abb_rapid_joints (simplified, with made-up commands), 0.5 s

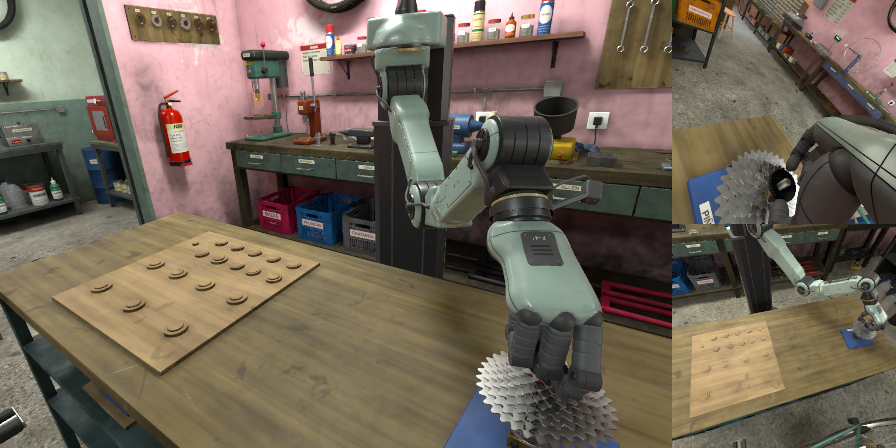R joints -24 50 77 -6 -89 6, 773 310 137, 2 -1 -100, 96 28 2, 24, tips 22 26 129, 23 87 131, 8 52 88, -13 49 78. Torso joints 525. Base. Camera 1150 226 450, -86 -36 -37, -36 93 -5
MoveAbsJ [-24.2,50.0,77.2,-5.6,-89.4,6.1], v10, fine, tool0;
g_MoveTo 24.4;
Set_thumb [21.7,26.1,128.9];
Set_index [22.7,86.9,130.6];
Set_middle [7.9,52.3,87.8];
Set_ring [-13.3,49.3,77.5];
Set_torso [525.3];
Set_base [0.0,0.0,0.0];

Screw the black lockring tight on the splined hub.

MoveAbsJ [-16.5,57.0,62.3,25.3,-89.8,-37.2], v300, fine, tool0;
g_MoveTo 24.1;
Set_thumb [21.7,26.5,128.9];
Set_index [22.7,87.0,130.6];
Set_middle [7.9,52.1,89.0];
Set_ring [-13.4,48.3,80.0];
